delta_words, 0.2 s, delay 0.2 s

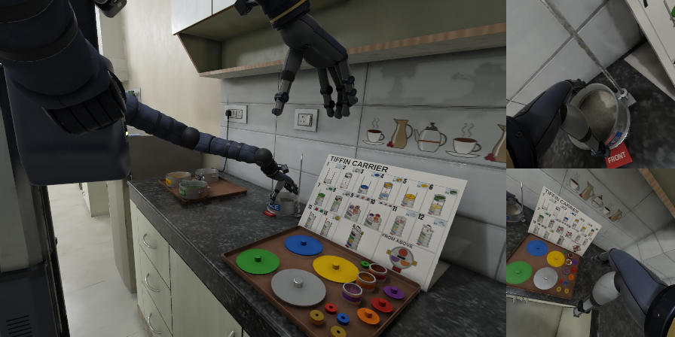R 93 -1 445, 0 100 0, 90 0 44, 96, tips 15 -12 123, 21 106 124, 4 106 125, -13 107 122, -28 104 102. L 146 372 1018, 5 100 5, -79 7 -61, 96, tips 17 24 117, 22 -117 118, 5 -116 121, -12 -113 119, -28 -108 100. Base. Camera 426, 1 23 97, 100 -4 0

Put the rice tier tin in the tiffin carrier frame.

R left 2 up 1 near 1 tipaway 0 L left 14 near 11 tipaway 0t495484505i497526507m500515502r502509503l500500500 B500500500
